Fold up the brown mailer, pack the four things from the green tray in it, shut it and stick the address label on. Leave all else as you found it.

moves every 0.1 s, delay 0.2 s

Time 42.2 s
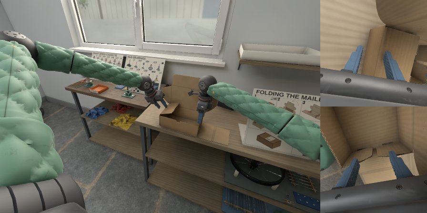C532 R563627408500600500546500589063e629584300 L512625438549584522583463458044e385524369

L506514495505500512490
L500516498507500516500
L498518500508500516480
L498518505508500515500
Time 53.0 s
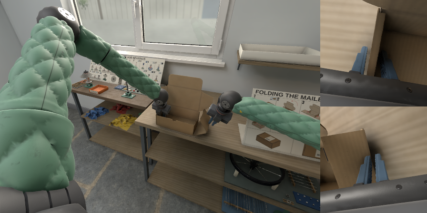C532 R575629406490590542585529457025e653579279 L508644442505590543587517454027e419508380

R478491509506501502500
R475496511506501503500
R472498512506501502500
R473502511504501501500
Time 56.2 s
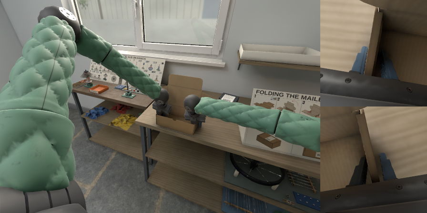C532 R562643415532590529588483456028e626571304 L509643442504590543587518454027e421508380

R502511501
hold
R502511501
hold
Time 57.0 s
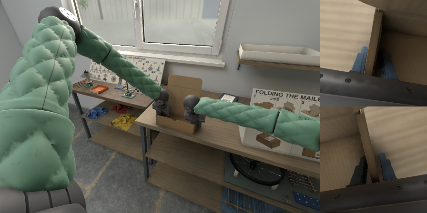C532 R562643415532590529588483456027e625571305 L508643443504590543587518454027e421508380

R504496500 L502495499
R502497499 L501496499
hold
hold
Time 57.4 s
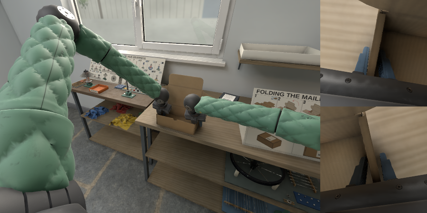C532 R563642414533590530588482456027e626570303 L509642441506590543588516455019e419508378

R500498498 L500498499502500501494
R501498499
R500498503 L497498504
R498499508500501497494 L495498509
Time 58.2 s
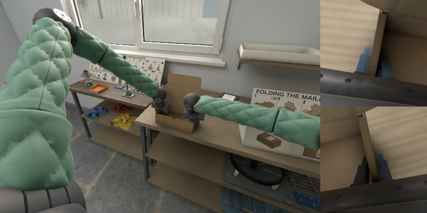C532 R560642420530590533589486457017e622571305 L507642447508590542588513454017e416509378

R487499532 L484498533
R486499534 L483498536
R487499532 L484498534
R488499530 L485498532
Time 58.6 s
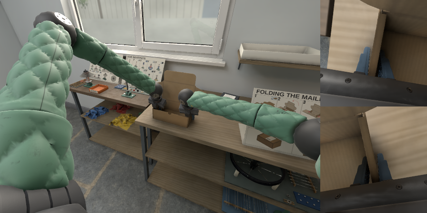C532 R554642434529590532589486457017e608572312 L501642461508590542588513454017e416512379

R490499526 L487498527
R492498520 L489498522
R495498514 L492498517
R497499509499502496510 L494498512503499504510e520504508
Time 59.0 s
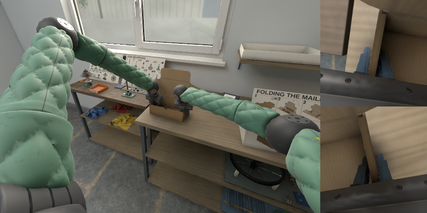C532 R549642446529590532589486457017e593573317 L496642473508590542588513454017e415516380

R499499504 L496498506
R501499500
hold
hold
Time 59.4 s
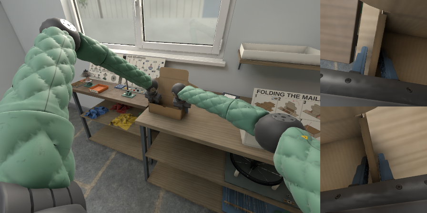C532 R549642449531590531589485456027e588573319 L495642476506590544588516455027e418515381

hold
R500480498 L500479499
R500461498e491490503 L500460499
R500450498 L500450498
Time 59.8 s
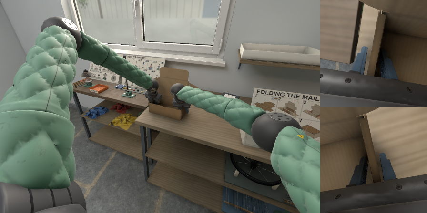C532 R548640449533589531588483456027e587571318 L495640476505589544588517455027e417514379

R500453495 L500453496
R501455483499498500500 L499458492500503500500
R503462469498495501500 L497467487499506501500
R504468458498493502500 L494475478498510502500
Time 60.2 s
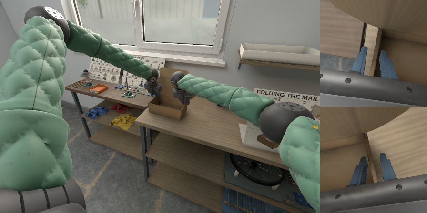C532 R548620446533589531588483457027e592561318 L495621475506589545587517454027e411507374

R503476451498492502521 L493482470497513503533
R502479448497491502500 L491487466497514503500
R502480447497491502500e538498482 L490490466497515502500
R502481447497491502500e536499481 L490493465496516502500
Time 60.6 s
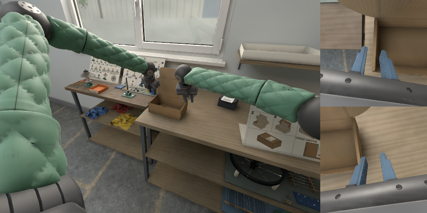C532 R549609427527591532593484468044e613554309 L491613464510591540577519439033e397506368

R503482446496491502500e533498481 L490494464496516503500
R503481447496491502500e530496481 L491494464496516503500
R503480448497490502500e530499480 L490494464496516503500
R502478447497490502500e529497479 L490494464497516503500
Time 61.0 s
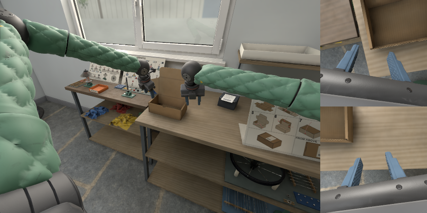C532 R550600405520593532597485481048e630550299 L487610450516593532559517421060e383511361

R501478447496490502500 L490494464497516503500
R501478447496490502500 L489494464496516503500
R502477448496490503500 L489493465496516503500
R502476447496490503500 L489494464496516503500
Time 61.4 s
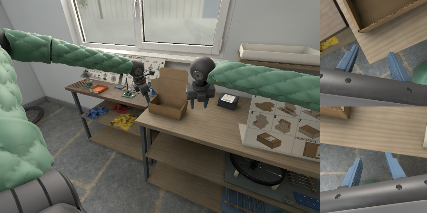C532 R550592384513594531599487496048e643547289 L483608435518595524538516409060e371518355

R502476447496490502500 L489494463496516503500
R501476448496489502500 L489493464497516503500e484517490
R502476447496489502500 L488494463496516503500
R502476447496489502500 L488493463496516503500e488508489
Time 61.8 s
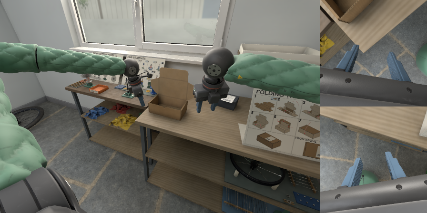C532 R551582362506596528599490512048e653543279 L478606420520597515515512402060e360528349

R502476448496489502500 L488494463496516503500e491496488
R502476447497490503500 L487493464497516504500
R502477447497490503500 L487493464497516504500
R502478447497490502500 L488493464496516503500
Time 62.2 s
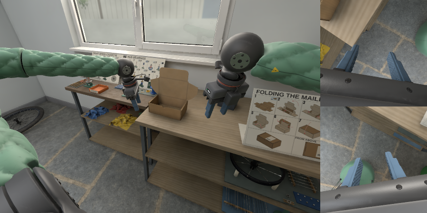C532 R552572340499597525596494528048e662541268 L474604405518598506490507401060e354528342

R501478449497490502500 L488493465496515503500
R501479451497490502500 L488494468497514503500
R502482456497491502500 L490495472497512502500
R501489474498495501500 L495496484498507501500
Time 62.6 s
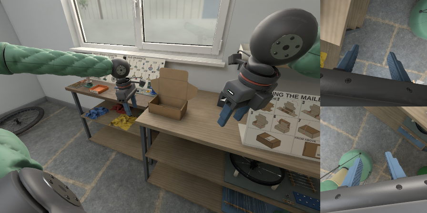C532 R552563319493598521591498542048e668539259 L468602391514599497467502405060e351521335

R500496490
hold
hold
L499498498
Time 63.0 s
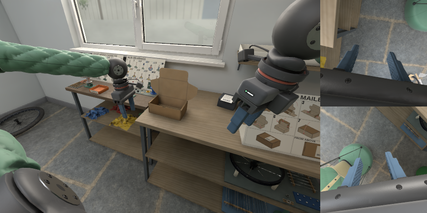C532 R552561313491598519589499546048e669538257 L467602388513599495461500408060e350520334

R501498497
R501498497
R500498497
R500498498
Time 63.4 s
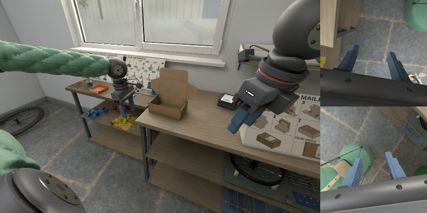C532 R552560312491598519589500546048e669538256 L467601388513599495462500408060e350520333

hold
hold
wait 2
B504498500
B509494500
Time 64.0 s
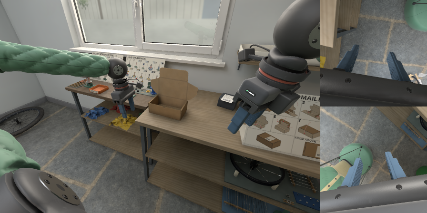C532 R552560312491598519589500546048e669538256 L467601388513599495462500408060e350520333

B513491499
B517488499
B521485499
B525482499
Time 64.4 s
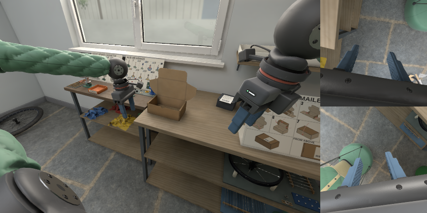C532 R553560312491598519589500546048e672538256 L468602388513599495462500408060e352520335

B528480498
B532477498
B535475498
B537474498
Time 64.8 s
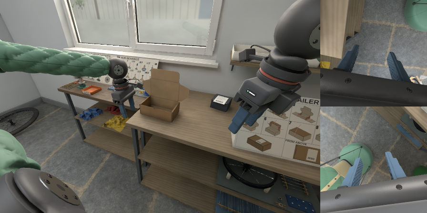C532 R553560312491598519589499546048e672538257 L467601388513599495462500408060e353520335

B539472497
B541471497
B544469498
B544469498
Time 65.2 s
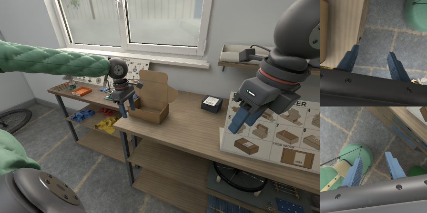C532 R552560312491598519589499546048e673538257 L467602388513599495462500408060e353520335

B545468497
B544469497
B544469497
B543470497
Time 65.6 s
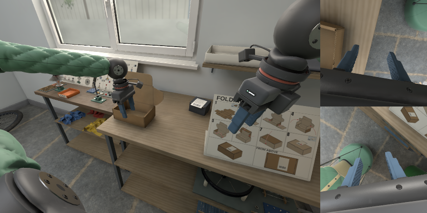C532 R552560312491598518589500546048e672538257 L467602388513599495462500408060e353520334

B542470498
B539473498
B537474498
B535475498
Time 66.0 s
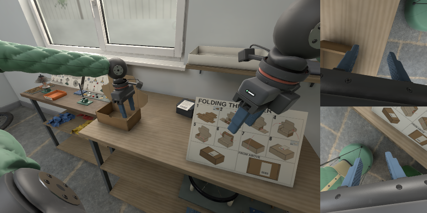C532 R552560312491598518589500546048e671538257 L467602388513599495462500408060e352520334

B531478498
B529480498
B524483498
B521485499
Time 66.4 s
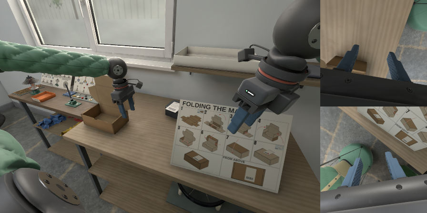C532 R552560312491598519589500546048e670538257 L466601388513599495462500408060e351520334

B517488499
B512491499
B508495500
B504498500
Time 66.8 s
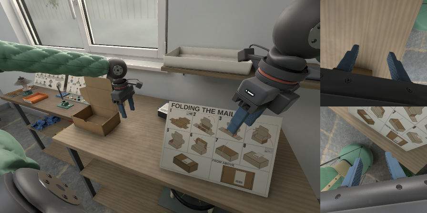C532 R552560312491598518589500546048e669538256 L466601388513599495462500408060e350519333

hold
hold
hold
hold
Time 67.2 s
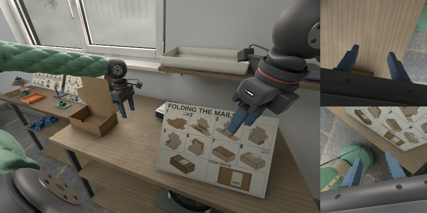C532 R552560312491598518589499546048e669538256 L467601388513599495462500408060e350520333

hold
hold
hold
hold
